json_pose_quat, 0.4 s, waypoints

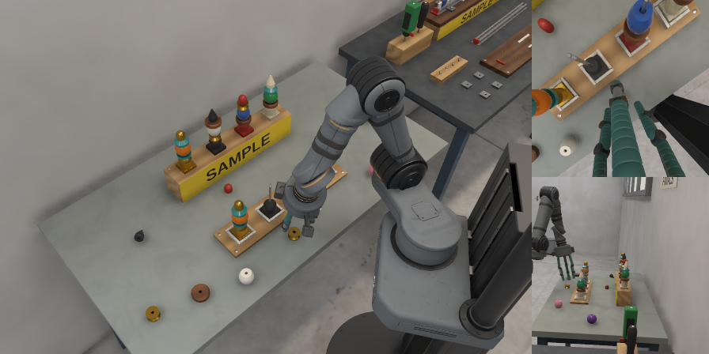R 376 -82 922, 15 -25 -96, -50 -85 15, 58. Base. Camera 276 707 2027, 14 -63 -76, -98 -22 0
{"arm": {"position": [0.376, -0.082, 0.922], "rotation": [0.103, 0.957, -0.250, 0.103], "gripper": 0.058}, "base": [0.000, 0.000, 0.000]}

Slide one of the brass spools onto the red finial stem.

{"arm": {"position": [0.382, -0.077, 0.915], "rotation": [0.045, 0.896, -0.440, 0.042], "gripper": 0.054}}
